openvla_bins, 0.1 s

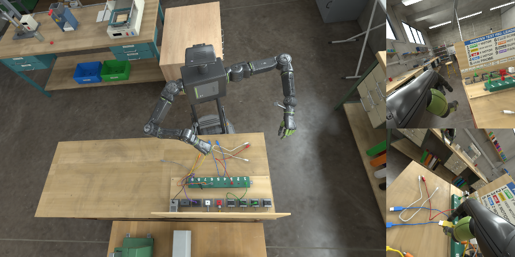R 94 153 1386, 16 52 84, 92 22 -31, 4, tips 16 34 125, 16 60 126, 7 45 63, -10 43 56, -22 42 51. L 557 47 1312, -25 81 52, -9 -56 82, 13, tips 15 -27 124, 15 -67 125, 7 -44 74, -10 -41 66, -21 -39 59. Base. Camera 1492, -15 -43 -89

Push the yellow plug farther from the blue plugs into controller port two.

127 128 128 128 128 128 0 128 128 128 128 128 128 128 128 128 128 128 128 128 128 128 128 128 128 128 128 128 36 128 128 128 128 128 128 128 128 128 128 128 128 128 128 128 128 135 131
